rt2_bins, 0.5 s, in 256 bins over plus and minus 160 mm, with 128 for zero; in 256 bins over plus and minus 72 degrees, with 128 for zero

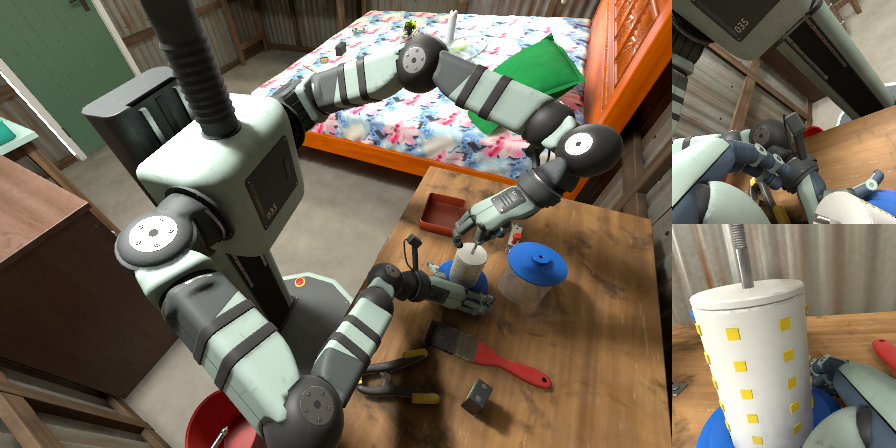R 509 50 790, 30 76 -57, 93 -37 0, 81, tips 12 -31 89, 18 110 90, 3 110 90, -10 111 88. L 510 47 950, 0 1 -100, 87 49 0, 66, tips 13 0 104, 20 -78 105, 6 -78 105, -8 -34 55. Base. Camera 433 -351 1398, -31 59 -75, 93 36 -10

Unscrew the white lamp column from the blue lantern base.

0 128 128 128 128 128 128 0 128 128 127 128 128 128 128 128 128 128 128 128 129 129 85 128 128 128 46 128 128 128 128 128 128 128 128 128 128 128 128 128 128 128
